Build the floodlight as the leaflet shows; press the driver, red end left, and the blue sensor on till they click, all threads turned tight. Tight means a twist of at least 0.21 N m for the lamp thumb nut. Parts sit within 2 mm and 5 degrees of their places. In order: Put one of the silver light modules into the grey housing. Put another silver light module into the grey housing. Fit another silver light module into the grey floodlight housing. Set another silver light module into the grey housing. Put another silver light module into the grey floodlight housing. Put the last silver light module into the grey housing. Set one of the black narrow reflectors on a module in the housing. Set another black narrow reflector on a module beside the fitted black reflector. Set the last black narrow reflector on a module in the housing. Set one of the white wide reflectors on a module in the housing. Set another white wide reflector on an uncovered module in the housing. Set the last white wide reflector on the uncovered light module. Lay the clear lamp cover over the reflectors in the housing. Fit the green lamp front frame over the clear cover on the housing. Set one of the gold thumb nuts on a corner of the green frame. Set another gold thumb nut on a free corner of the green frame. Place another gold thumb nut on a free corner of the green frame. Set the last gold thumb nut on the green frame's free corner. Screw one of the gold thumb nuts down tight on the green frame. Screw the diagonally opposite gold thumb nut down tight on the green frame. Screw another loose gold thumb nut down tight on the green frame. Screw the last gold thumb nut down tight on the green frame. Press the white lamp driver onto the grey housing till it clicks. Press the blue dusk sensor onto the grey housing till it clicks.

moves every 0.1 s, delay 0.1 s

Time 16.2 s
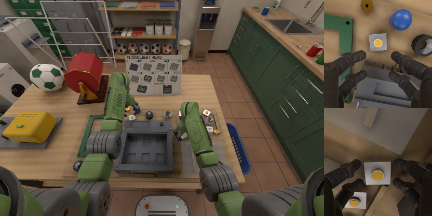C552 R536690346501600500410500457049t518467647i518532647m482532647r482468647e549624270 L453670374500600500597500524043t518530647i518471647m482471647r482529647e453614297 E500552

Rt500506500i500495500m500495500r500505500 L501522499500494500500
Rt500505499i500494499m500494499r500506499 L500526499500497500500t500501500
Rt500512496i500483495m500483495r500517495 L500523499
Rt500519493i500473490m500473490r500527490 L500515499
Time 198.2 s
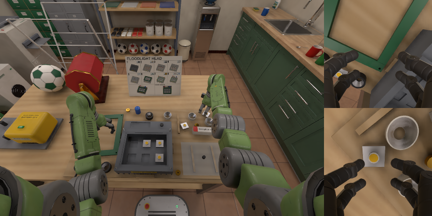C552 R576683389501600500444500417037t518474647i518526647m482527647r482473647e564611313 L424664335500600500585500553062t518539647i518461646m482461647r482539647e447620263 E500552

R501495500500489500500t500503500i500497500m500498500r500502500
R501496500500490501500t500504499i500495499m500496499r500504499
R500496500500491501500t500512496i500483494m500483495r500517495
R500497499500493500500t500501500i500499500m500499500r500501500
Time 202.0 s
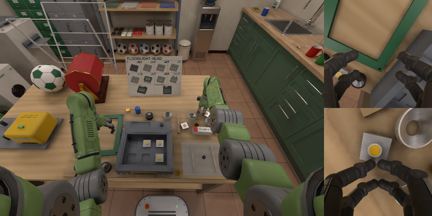C552 R572690391500600500463500407002t519489644i518507644m482507644r482493644e563608317 L424664335500600500585500553062t518539647i518461646m482461647r482539647e448620263 E500552

Ri500509502r500491502
Rt500494502
Rt500493502i500505501m500504501r500496501
R500495499t500486502i500508501m500508501r500492500
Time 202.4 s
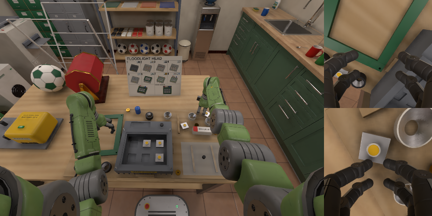C552 R572690391500600500463500407017t519485645i518517646m482517646r482483647e562608317 L424664335500600500585500553062t518539647i518461646m482461647r482539647e448620264 E500552

R500489498t500479501i500513500m500513500r500487500
R501487498501501500500t500483500i500514500m500514500r500486500
R502488497500503500500t500494500
R504489496500507500500t500501500
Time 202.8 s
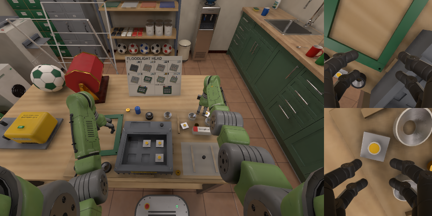C552 R572687391500600500462500407048t519465647i518529647m482529647r482472647e562609315 L424664335500600500585500553062t518539647i518461646m482461647r482539647e447620263 E500552

R507490496500510500500
R509495495500513500500
R509498496500514500500
R507500496500511500500
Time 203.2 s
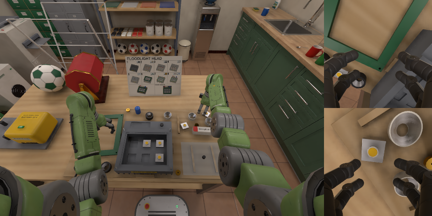C552 R574684390500600500453500412052t519466647i518534647m482533647r482467647e563610314 L424664335500600500585500553062t518539647i518461646m482461647r482539647e448620263 E500552

R504501497500507500500
hold
R500499498500501500500
hold
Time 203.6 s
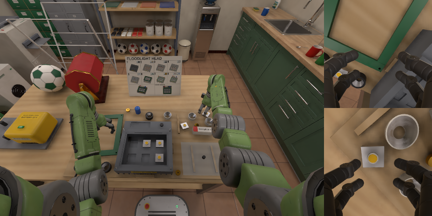C552 R576684389500600500441500419052t519466647i518534647m482534647r482467647e564611313 L424664335500600500585500553062t518539647i518461646m482461647r482539647e447620263 E500552

R500499498
Rt500504500i500497500m500497500r500503500
R500499498500499500500t500509500i500492500m500491500r500509500
R500497499500497500500t500513500i500488500m500488500r500512500
R500496499500495500500t500502499i500498499m500498499r500502499
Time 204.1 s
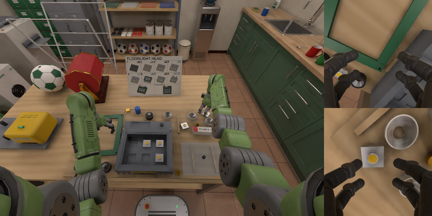C552 R576684389500600500441500419045t519470647i518531647m482531647r482470647e564611313 L424664335500600500585500553062t518539647i518461646m482461647r482539647e448620263 E500552

R501495500500493500500t500510497i500486496m500486496r500514496
R501496499500490500500t500504500i500498500m500497500r500503500
R501495500500488500500i500497501m500497501r500503501
R501496500500489500500t500503499i500495499m500495499r500505499
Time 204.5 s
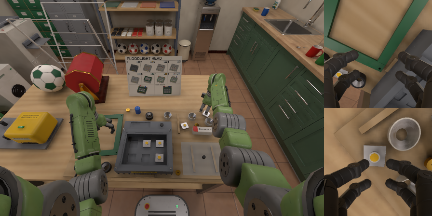C552 R577683390500600500449500414023t519481645i518519645m482519645r482482645e564610314 L424664335500600500585500553062t518539647i518461646m482461647r482539647e448620263 E500552

R501496500500491500500t500513495i500480493m500480493r500520493
R500498499500494500500t500499501i500500501m500501501r500499501
R500498499500496500500
Rt500492503
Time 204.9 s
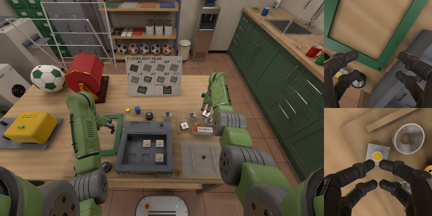C552 R577682390500600500461500408006t519488644i518510643m482509643r482491643e565609315 L424664335500600500585500553062t518539647i518461646m482461647r482539647e447620263 E500552

Rr500495501
R500499498
Ri500501500
hold
R500503498501499499500
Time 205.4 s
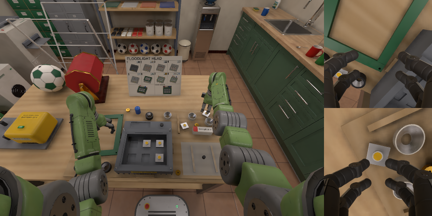C552 R577681390500600499463499407024t519480647i518519647m482520647r482480647e565608315 L424664335500600500585500553062t518539647i518461646m482461647r482539647e448620263 E500552

R500508498
R500513498
R500514499
R499515498
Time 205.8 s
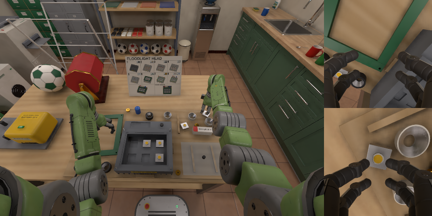C552 R577685390501600500464500407024t519480647i518520647m482520647r482480647e565609315 L424664335500600500585500553062t518539647i518461646m482461647r482539647e448620263 E500552

R499511498
R500506498
R500501498
hold
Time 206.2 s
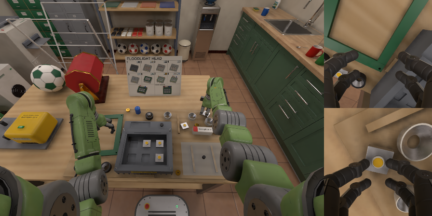C552 R577690391501600500464500407024t519480647i518520646m482520647r482480647e565609316 L424664335500600500585500553062t518539647i518461646m482461647r482539647e448620263 E500552

Rt500501500i500498501m500497500r500503500
Ri500496501m500495500r500505500
Ri500495500m500495500r500505500
Ri500494500m500496500r500504500
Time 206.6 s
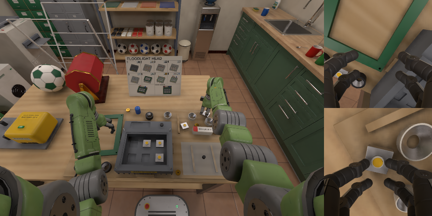C552 R577689391501600500464500407022t519480647i518518647m482517647r482483647e565609316 L424664335500600500585500553062t518539647i518461646m482461647r482539647e448620264 E500552

Rt500513495i500484493m500484493r500516493
Rt500519492i500476489m500476488r500524488
Rt500512496i500485494m500487494r500513494
Rt500502500i500493498m500498500r500502500
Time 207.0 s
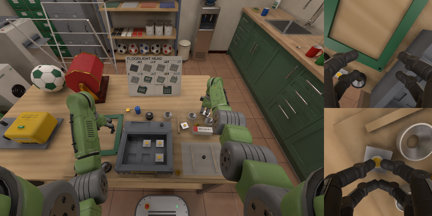C552 R577689391501600500464501407007t519489644i518512645m482505643r482494643e565609316 L424664335500600500585500553062t518539647i518461646m482461647r482539647e448620264 E500552

Rt500503499i500491497m500496499r500504499
Rt500504499i500490496m500495498r500505498
R500502498t500505498i500489495m500493496r500507496
R497502499t500506498i500487495m500492496r500508496
R494502499t500507497i500486494m500491496r500509496
R491502500t500506498i500487495m500493497r500508497
R489502500t499505498i500489495r500507497
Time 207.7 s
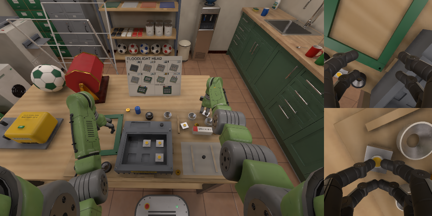C552 R576689391501600500464501407007t519489644i518512645m482506643r482494643e564608317 L424664335500600500585500553062t518539647i518461646m482461647r482539647e447620264 E500552

R488502500m500494497r500506497
R490502499i500490496m500495498r500505498
R493502498t500502499i500494497m500499499r500501499
Rt500497501i500501500m500506502r500494502
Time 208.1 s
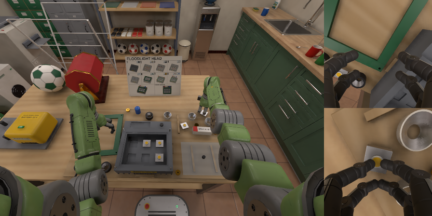C552 R573689392501600501464501407007t519489644i518511645m482506643r482494643e562608317 L424664335500600500585500553062t518539647i518461646m482461647r482539647e447620264 E500552

R497502497t500494502i500506502m500511503r500489503
Rt499493502i500507502m500510503r500490503
Rt499493503i500507502
Rt499491503m500505501r500495501
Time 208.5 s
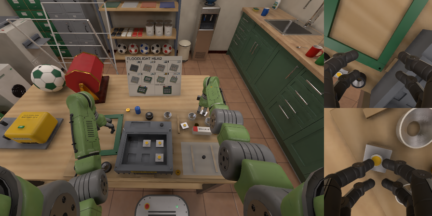C552 R572689392501600501464501407014t519486645i518516646m482515646r482485646e562608317 L424664335500600500585500553062t518539647i518461646m482461647r482539647e447620264 E500552

R499495497t500488501i500509500m500509500r500491500
R500490496t500482500i500516500m500513500r500487500
R501487497500501501500i500516500m500514500r500486500
R502488497500503501500t500495499i500510500
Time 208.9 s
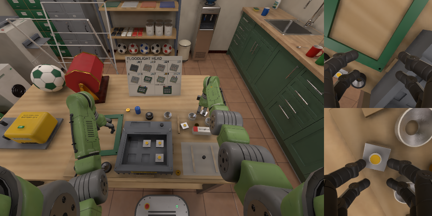C552 R572688391501600500464501407039t518470647i518525647m482524647r482476647e562609315 L424664335500600500585500553062t518539647i518461646m482461647r482539647e448620263 E500552

R504490496500507500500i500504500
R506491496500511500500t500502500
R508494496500513500500
R509498495500514500500
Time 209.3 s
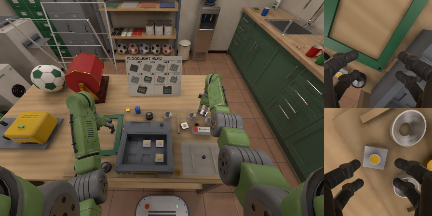C552 R573684391500600500457501410053t518465646i518534647m482533647r482467647e563610314 L424664335500600500585500553062t518539647i518461646m482461647r482539647e448620263 E500552

R507500495500511500500
R504501497500507500500
R502500498
R501499498500501500500
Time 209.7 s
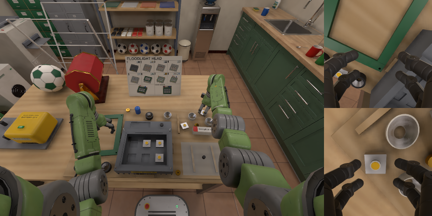C552 R576684390500600500442500418052t518466647i518534647m482534647r482466647e564611313 L424664335500600500585500553062t518539647i518461646m482461647r482539647e447620263 E500552

hold
hold
R496498496500498500500t500503500i500497500m500497500r500503500
R492497493500495500500t500509500i500492500m500491500r500509500
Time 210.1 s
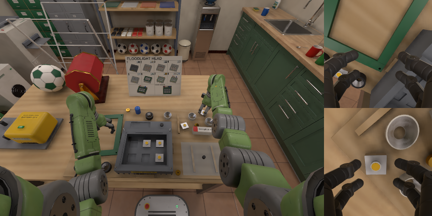C552 R577684389500600500441500419052t518466647i518534647m482534647r482466647e564611313 L424664335500600500585500553062t518539647i518461646m482461647r482539647e448620263 E500552

R486496489500491500500t500512500i500488500m500488500r500512500
R480495486500487500500t500508500i500492500m500493500r500507500
R476495483500484500500t500509498i500487497m500488497r500513497
R474495482500482500500t500502500i500498500m500498500r500502500
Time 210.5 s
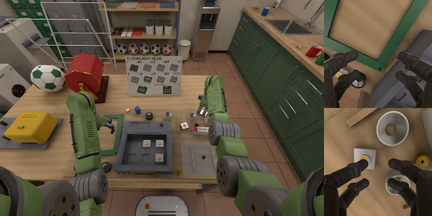C552 R570682385500600501454501411030t518478647i518524647m482523647r482477647e561616309 L424664335500600500585500553062t518539647i518461646m482461647r482539647e447620263 E500552

R474495481499482500500t500504499i500496499m500495499r500505499
R474496481499482500500t500511496i500485495m500485495r500515495
R474496482499482500500t500499501i500500501m500501501r500499501
R473496482499482500500m500505502
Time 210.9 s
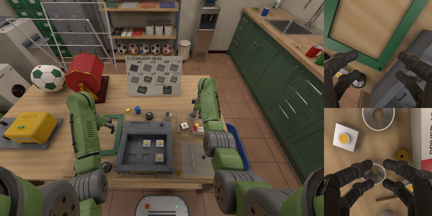C552 R559681378501600501478501402009t518487644i518512643m482512644r482489644e556621301 L424664335500600500585500553062t518539647i518461646m482461647r482539647e448620264 E500552

R473496481499482500500r500491503
R474497481499482500500t500498500
R474498481500482500500
R474501482500482501500
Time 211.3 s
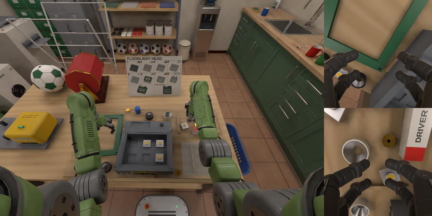C552 R548679370501600500505500400023t518480647i518519647m482519646r482480647e551625294 L424664335500600500585500553062t518539647i518461646m482461647r482539647e448620264 E500552

R476504482499483501500
R478505484499485500500
R483504488500489500500
R490503492500493500500
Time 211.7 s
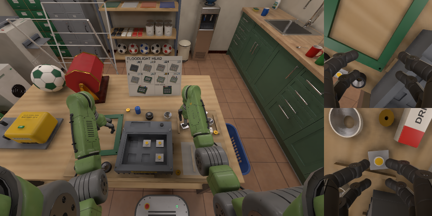C552 R538681364501600500528500404024t518480646i518520647m482520647r482480647e548627288 L424664335500600500585500553062t518539647i518461646m482461647r482539647e448620264 E500552

R496500496500496501500
R499500498
hold
hold
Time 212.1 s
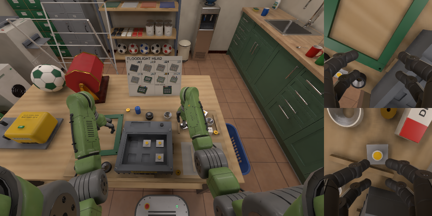C552 R536681362500600500533500406024t518480646i518520647m482520647r482480647e547628286 L424664335500600500585500553062t518539647i518461646m482461647r482539647e448620264 E500552

hold
hold
R501499499
hold
R501500500
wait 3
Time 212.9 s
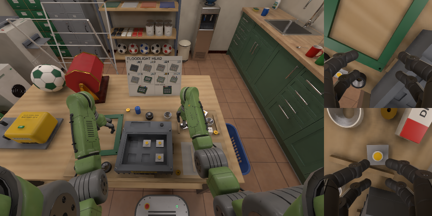C552 R536682363500600500533500405024t518480646i518520647m482520647r482480647e547628287 L424664335500600500585500553062t518539647i518461646m482461647r482539647e448620264 E500552

R500503499 L495499496500498500500
R501508499500501500500 L488499493500495500500
R501513499 L477499488500492500500
R501515499 L468499484500489500500
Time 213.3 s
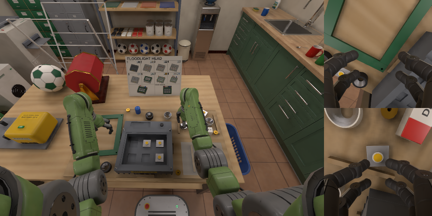C552 R536684363500600500532500405024t518480646i518520647m482520647r482480647e547628286 L421664333500600500582500557062t518539647i518461646m482461647r482539647e447620263 E500552

R500514499 L464499483500488500500
R500511498t500502500i500497500m500497500r500503500 L465499483500489500500
R500506498t500504500i500495500m500495500r500505500 L472500486500491501500
R500502499t500504500i500495500m500495500r500505500 L483500491500494501500
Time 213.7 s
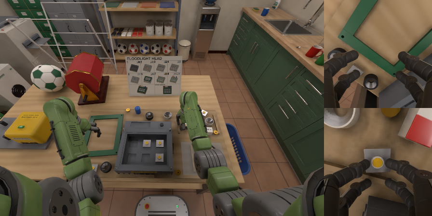C552 R536689363500600500532500405021t518481646i518518646m482518647r482481647e547630286 L406664327501600501572499569062t518539647i518461646m482461647r482539647e444620262 E500552

R501501499500500500500t500504500i500496500m500496500r500504500 L493499495
R501501499t500505498i500492497m500492497r500508497 L498499498
hold
Rt500506498i500490497m500493497r500507497
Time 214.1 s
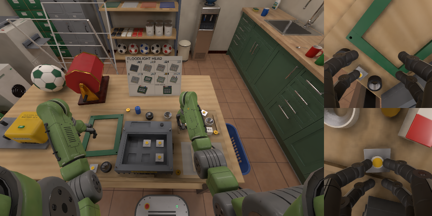C552 R536690363500600500532500405016t518484647i518516647m482513646r482487646e547630287 L403664325500600501570499572062t518539647i518461646m482461647r482539647e443620262 E500552

R502501495i500492498
R503501492i500492498m500498500
R504501488i500494498
R505502486t500506498i500496499
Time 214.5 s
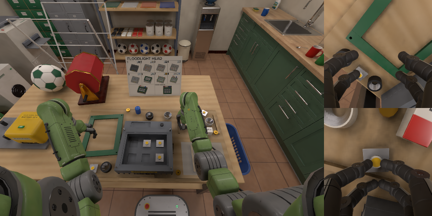C552 R537689362500600501532501405008t518485646i518510645m482507644r482493644e548631285 L403664325500600500570500572062t518539647i518461646m482461647r482539647e443620262 E500552

R506503485t500505498i500496498m500497499r500503499
R506503485t500506498i500494498m500496498r500504499e502500489 Le500501501
R505503485t500507498i500493497m500495498r500505498
R505503485t500508498i500492497m500494498r500506498
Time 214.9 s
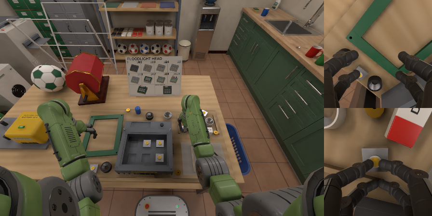C552 R538689357500600501532501405007t518486646i518509645m482507644r482493644e549632280 L403664325500600500570500572062t518539647i518461646m482461647r482539647e443621262 E500552

R505503486t500508497m500495498
R504503488t500507497i500494497m500496498r500505498
R503504492t500505498i500498499m500500499r500501499
R502504495t500500499i500505501m500506501r500494501
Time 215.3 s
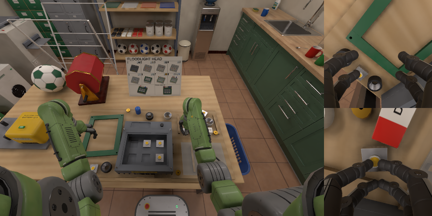C552 R540690353500600501532501405006t518485646i518507644m482506644r482494644e549634276 L403665325500600500570500572062t518539647i518461646m482461647r482539647e443621262 E500552

Rt500497501i500510503m500511503r500489503
Rt500497501i500510503r500489503
Rt500497502
R501502497t500495501i500505500m500504500r500495500
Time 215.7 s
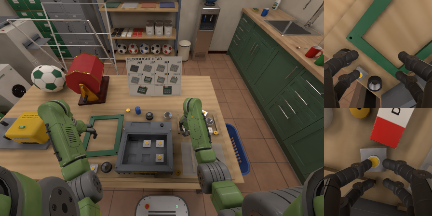C552 R540690353500600501532501405017t518484646i518516646m482516646r482484646e550634276 L403665325500600500570500572062t518539647i518461646m482461647r482539647e443621262 E500552

R501498497t501489501i500509500m500508500r500492500
R501492498t501482500i500513500m500513500r500487500
R503487500t500478500i500514500m500514500r500486500
R505485501t500491500m500510500
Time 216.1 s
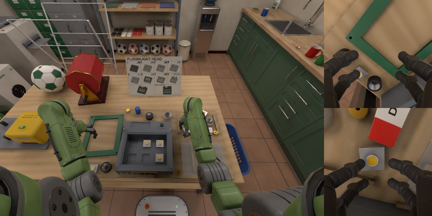C552 R540688352500600500532500405042t519469647i518527647m482526647r482473647e549633275 L403665325500600500570500572062t518539647i518461646m482461647r482539647e443621262 E500552

R508487502t499500500
R511491503t500504500
R509498503
R505504501
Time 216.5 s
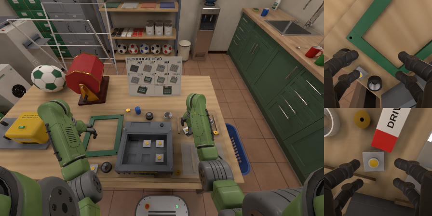C552 R544683354500600500532500405053t518465647i518534647m482533647r482466646e550631277 L403665325500600500570500572062t518539647i518461646m482461647r482539647e443621262 E500552

R502504500
hold
hold
hold
hold
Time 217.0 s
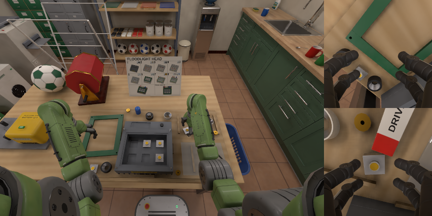C552 R544685354500600500532500405053t519465647i518534647m482534647r482466646e550631277 L403665325500600500570500572062t518539647i518461646m482461647r482539647e443621262 E500552

hold
L501499499
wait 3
R500504501e500506503
R500509503500499500500e499506505
R500513504
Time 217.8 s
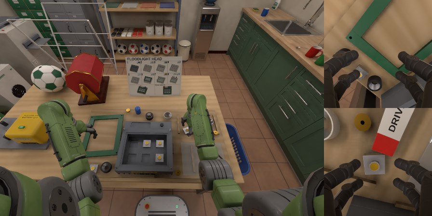C552 R544685354500600500532500405053t519465647i518534647m482534647r482466646e550631278 L403664325500600501570500572062t518539647i518461646m482461647r482539647e443621262 E500552

R500514503
R500516501
R500514499
hold
